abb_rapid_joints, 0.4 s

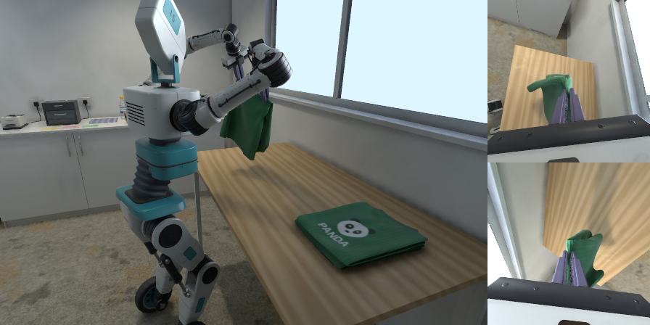R joints 135 46 -102 106 -72 70 -22, 501 -127 1182, 50 30 -81, -87 18 -47, 8. L joints 139 3 -99 72 102 -105 -34, 500 48 1249, 50 31 -81, 87 -18 47, 7. Torso joints 335. Base. Camera -437 -1062 1338, 61 71 -34, 76 -65 0
T_ROB_R: MoveAbsJ [135.3,46.0,-101.9,106.1,-71.9,70.5,-22.2], vmax, fine, tool0;
T_ROB_R: g_MoveTo 8.0;
T_ROB_L: MoveAbsJ [139.1,3.3,-98.6,72.4,101.8,-104.6,-34.3], vmax, fine, tool0;
T_ROB_L: g_MoveTo 7.0;
Set_torso [334.6];
Set_base [0.0,0.0,0.0];

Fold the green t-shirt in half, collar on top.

T_ROB_R: MoveAbsJ [135.1,47.3,-101.8,106.9,-72.0,69.6,-22.2], vmax, fine, tool0;
T_ROB_R: g_MoveTo 7.8;
T_ROB_L: MoveAbsJ [140.3,1.9,-100.4,71.3,102.8,-104.3,-35.3], vmax, fine, tool0;
T_ROB_L: g_MoveTo 4.3;
